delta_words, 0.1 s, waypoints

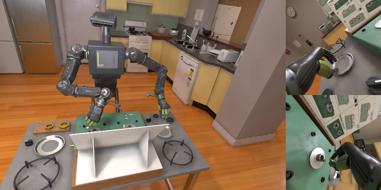R -250 684 743, -50 86 -9, 9 -5 -99, 0, tips 15 36 125, 16 56 126, 7 44 67, -10 41 59, -22 41 53. L 228 720 941, 12 90 -41, -24 43 87, 21, tips 15 -29 125, 23 -65 126, 6 -65 125, -10 -40 66, -21 -39 60. Camera 799, 5 50 87, 99 -11 0

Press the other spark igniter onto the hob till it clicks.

R left 1 tipleft 1 open 1t501508498i501493498m500500500r500500500l500500500 L left 1 tipaway 0 close 1t500500500i500499500m500500500r500500500l501500499
